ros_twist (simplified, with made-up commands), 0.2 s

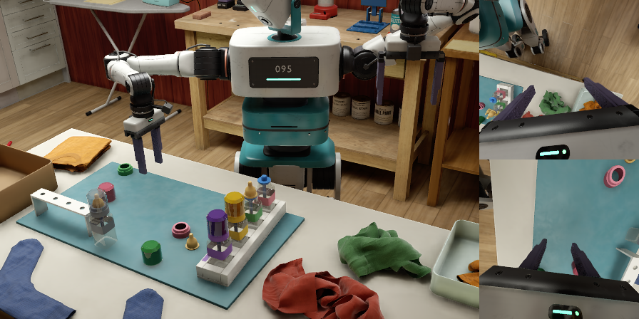R 274 -399 112, 1 1 -100, 91 -42 0, 64. L 288 333 331, 0 0 -100, 0 100 0, 128. Base. Camera 1699 81 916, -87 -13 -48, -12 99 -5

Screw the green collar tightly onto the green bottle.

right_twist: {linear: {x: -0.152, y: -0.162, z: -0.066}, angular: {x: -0.01, y: 0.01, z: 0.60}}
right_gripper: {position: 0.064}
left_twist: {linear: {x: 0.000, y: 0.000, z: 0.000}, angular: {x: 0.00, y: 0.00, z: 0.00}}
left_gripper: {position: 0.128}
cmd_vel: {linear: {x: 0.000, y: 0.000}, angular: {z: 0.00}}
